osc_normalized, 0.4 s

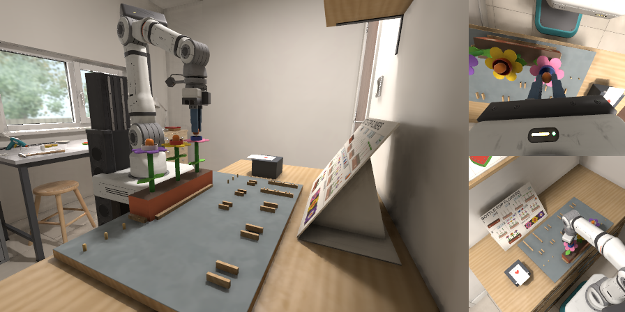R 355 -75 221, 0 0 -100, -24 97 0, 19. Camera 748 -665 281, -39 90 -21, 91 40 2

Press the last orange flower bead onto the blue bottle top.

[0.005, 0.001, -0.047, 0.000, 0.000, 0.000, 0.84]
